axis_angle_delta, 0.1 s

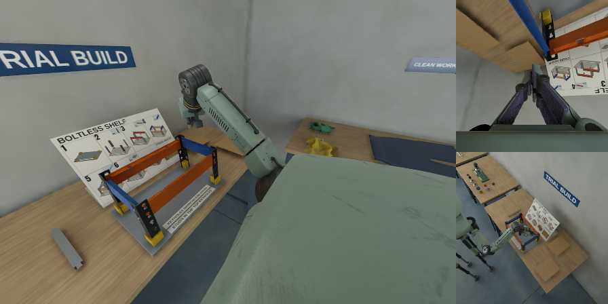R 669 -496 267, 57 -36 -74, 52 85 -1, 0. Base. Head -57 33. Camera 205 -74 515, 46 -70 -55, -84 -55 0

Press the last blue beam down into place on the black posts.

position: 2.3 -0.1 -2.4; rotation: -0.44 -0.88 0.16 6.3; gripper: 0.5
base: 0.0 0.0 0.0
head: 0.1 0.0
